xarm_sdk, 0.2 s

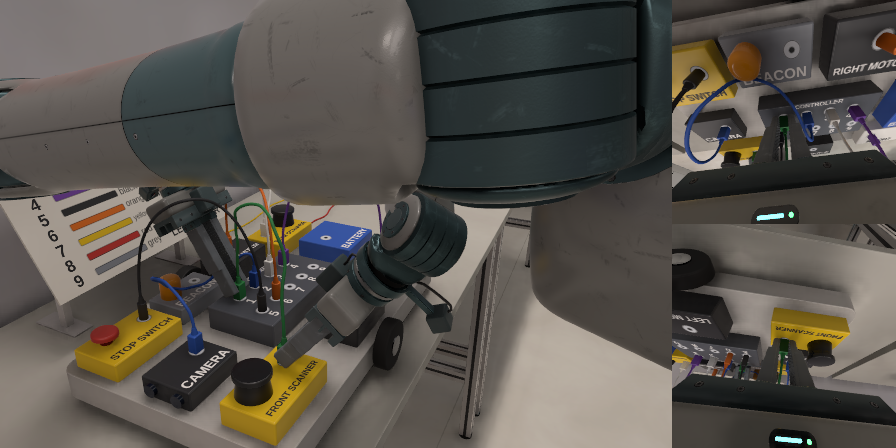R 411 153 116, 58 28 -77, -43 90 0, 16. L 604 134 122, -45 -22 -86, 43 -90 0, 16. Base. Camera -90 467 542, 73 -56 -39, -61 -79 0
right.set_servo_cartesian([411.3, 153.2, 116.0, -179.8, 40.1, -154.2])
right.set_gripper_position(106)
left.set_servo_cartesian([604.3, 133.8, 121.8, -180.0, 30.3, 25.6])
left.set_gripper_position(105)
base.move(0.0, 0.0, 0.0)

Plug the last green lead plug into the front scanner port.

right.set_servo_cartesian([411.8, 153.1, 111.3, -180.1, 39.4, -154.4])
right.set_gripper_position(0)
left.set_servo_cartesian([604.0, 132.8, 116.9, -180.1, 29.8, 25.7])
left.set_gripper_position(0)
base.move(-0.2, 0.1, 0.0)
